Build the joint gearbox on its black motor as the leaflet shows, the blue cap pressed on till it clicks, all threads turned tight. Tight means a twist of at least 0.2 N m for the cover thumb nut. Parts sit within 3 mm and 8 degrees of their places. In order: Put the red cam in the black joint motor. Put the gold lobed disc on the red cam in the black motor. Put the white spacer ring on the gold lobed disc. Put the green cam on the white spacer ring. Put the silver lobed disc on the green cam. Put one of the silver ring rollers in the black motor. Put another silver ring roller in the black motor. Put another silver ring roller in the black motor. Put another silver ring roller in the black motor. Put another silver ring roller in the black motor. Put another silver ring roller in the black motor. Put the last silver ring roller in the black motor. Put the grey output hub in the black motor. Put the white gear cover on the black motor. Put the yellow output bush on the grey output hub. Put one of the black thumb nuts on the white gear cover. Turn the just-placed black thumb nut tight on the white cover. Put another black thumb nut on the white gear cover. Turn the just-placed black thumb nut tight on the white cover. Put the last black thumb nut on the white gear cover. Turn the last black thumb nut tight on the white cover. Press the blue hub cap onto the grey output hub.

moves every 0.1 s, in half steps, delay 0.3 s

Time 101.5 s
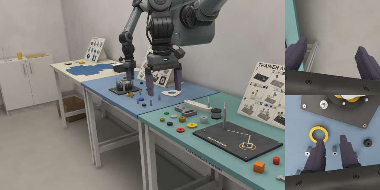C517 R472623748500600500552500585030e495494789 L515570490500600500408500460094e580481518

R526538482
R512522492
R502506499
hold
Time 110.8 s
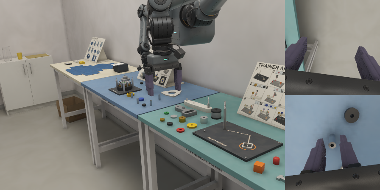C517 R501641747500600500552500585030e502509794 L515570490500600500408500460094e580481518

hold
hold
hold
hold
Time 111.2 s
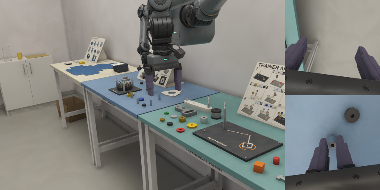C517 R501641747500600500552500585014e502509794 L515570490500600500408500460094e580481518

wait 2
R499474498
R494450495
R473444482
R455448463e490482492
R442450445
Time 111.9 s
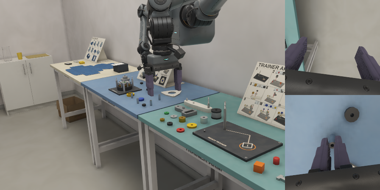C517 R501640747500600500552500585013e502507794 L515570490500600500408500460094e580481518

R438454438
R441460439
R446466443
R457474452e512638489
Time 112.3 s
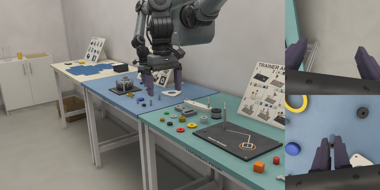C517 R492626740500600499552501585013e500502793 L515570490500600500408500460094e580481518

R472484466e496596481
R479488473e479550480
R483490475e467520481
R483490475e460502481
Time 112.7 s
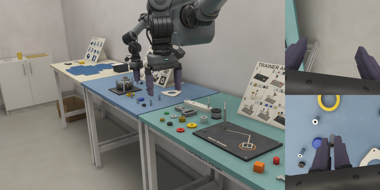C517 R482619728500600499552501585013e503527793 L515570490500600500408500460094e580481518

R483488475e459490482
R483488475e457486481
R482488474e455480480
R482486471e453482474
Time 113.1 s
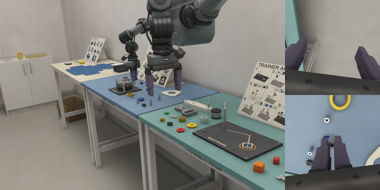C517 R477616722500600500552500585013e497533789 L515570490500600500408500460094e580481518

R483484468e455486473
R484486467e456486472
R483486468e458486471
R479480449e440484452
